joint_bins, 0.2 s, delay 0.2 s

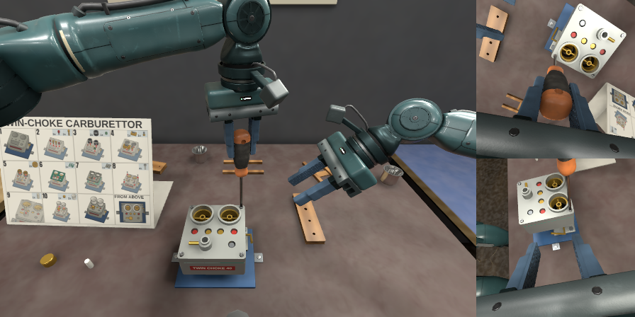R joints 95 62 -94 114 125 -55 -48, 415 -118 219, 1 72 -70, 100 0 1, 43. L joints 109 11 -88 82 108 -98 -93, 450 -7 291, 0 0 -100, -25 97 0, 31. Torso joints 377. Base. Head 0 37. Camera 116 0 519, 80 0 -60, 0 -100 0

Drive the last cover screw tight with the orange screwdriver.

128 128 128 128 128 128 128 100 125 127 131 125 126 124 69 0 128 128 128 128 128 128
